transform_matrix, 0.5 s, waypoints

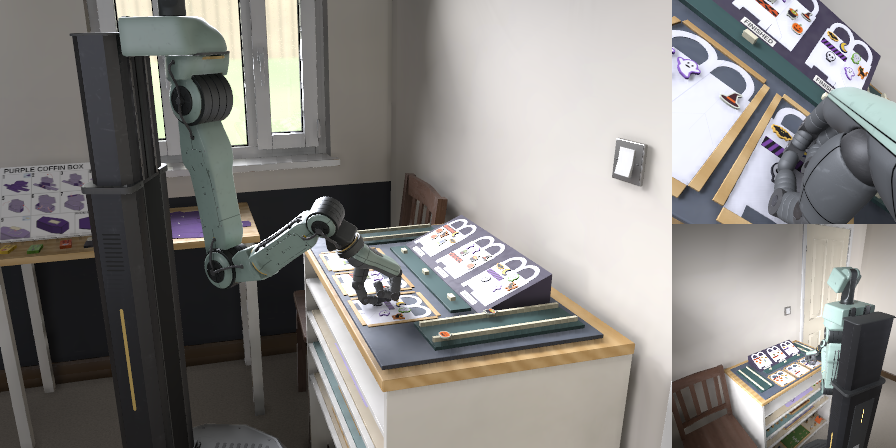R 491 -122 12, 0 1 -100, 95 30 0, 0, tips 22 47 128, 25 62 130, 8 52 86, -13 48 76. Base. Camera 495 -1429 619, -7 95 -30, 100 7 -2
matrix: -0.298 0.954 0.002 0.491 0.954 0.298 0.007 -0.122 0.006 0.004 -1.000 0.012; gripper: 0.000; thumb: 0.022 0.047 0.128; index: 0.025 0.062 0.130; middle: 0.008 0.052 0.086; ring: -0.013 0.048 0.076
base: 0.000 0.000 0.000

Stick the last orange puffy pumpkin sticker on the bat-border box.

matrix: -0.256 0.967 0.008 0.532 0.967 0.256 0.006 -0.174 0.004 0.009 -1.000 0.037; gripper: 0.016; thumb: 0.022 0.031 0.131; index: 0.023 0.081 0.130; middle: 0.008 0.052 0.088; ring: -0.013 0.049 0.079
